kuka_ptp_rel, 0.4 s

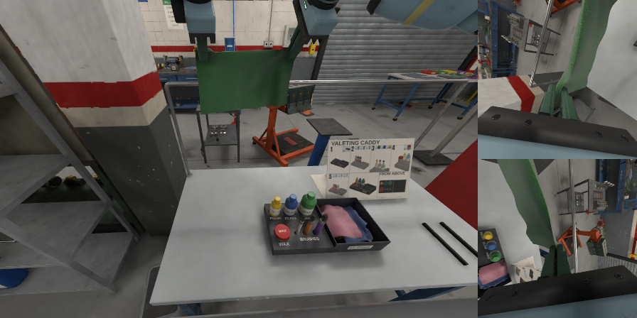R joints 131 28 -88 71 -92 83 -53, 591 -171 1420, 66 9 -75, 74 12 66, 3. L joints 141 9 -101 67 94 -86 154, 556 56 1424, 66 11 -75, -74 -12 -66, 12. Torso joints 518. Base. Camera 97 -5 1455, 79 -4 -62, -5 -100 0

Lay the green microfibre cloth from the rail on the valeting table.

R: PTP_REL {A1 -2.52, A2 1.21, A3 -1.18, A4 6.69, A5 -2.54, A6 -2.40, A7 6.05}
R: GRIP(3.3)
L: PTP_REL {A1 -2.20, A2 5.08, A3 -0.77, A4 9.15, A5 -2.75, A6 3.00, A7 3.81}
L: GRIP(8.3)
